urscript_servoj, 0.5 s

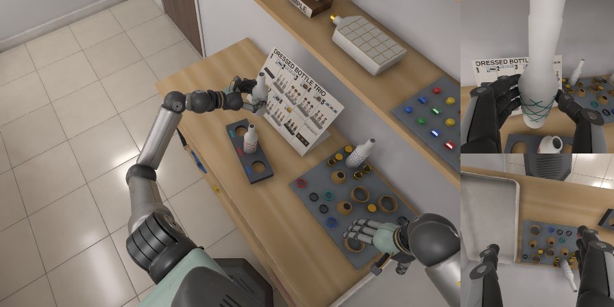R joints 143 31 -123 116 -69 39 79, 458 -158 386, 0 0 -100, 0 100 0, 126, tips 0 -75 145, 23 74 147, 0 74 147, -23 74 147. L joints 12 49 22 104 -63 -9 149, 644 422 339, 86 -38 -34, -40 -91 -1, 51, tips 0 35 144, 23 -33 146, 0 -34 147, -23 -33 147. Torso joints 764. Base. Camera 142 42 1155, 29 32 -90, 70 -71 -3
servoj([2.5036, 0.5377, -2.1442, 2.0213, -1.1998, 0.6817, 1.3814]) # right
rq_move(0) # right
set_thumb([0.000, -0.075, 0.145]) # right
set_index([0.023, 0.074, 0.147]) # right
set_middle([0.000, 0.074, 0.147]) # right
set_ring([-0.023, 0.074, 0.147]) # right
servoj([0.2021, 0.8488, 0.3911, 1.8065, -1.0948, -0.1644, 2.6006]) # left
rq_move(152) # left
set_thumb([0.000, 0.035, 0.144]) # left
set_index([0.023, -0.033, 0.146]) # left
set_middle([0.000, -0.034, 0.147]) # left
set_ring([-0.023, -0.033, 0.147]) # left
set_torso([0.764])
set_base([0.000, 0.000, 0.0000])

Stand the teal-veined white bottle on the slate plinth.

servoj([2.5033, 0.5380, -2.1455, 2.0210, -1.2002, 0.6809, 1.3799]) # right
servoj([0.0043, 0.7792, 0.4778, 1.5759, -1.0118, 0.0127, 2.2620]) # left
rq_move(181) # left
set_thumb([0.000, 0.011, 0.138]) # left
set_index([0.023, -0.020, 0.144]) # left
set_middle([0.000, -0.019, 0.144]) # left
set_ring([-0.023, -0.020, 0.144]) # left
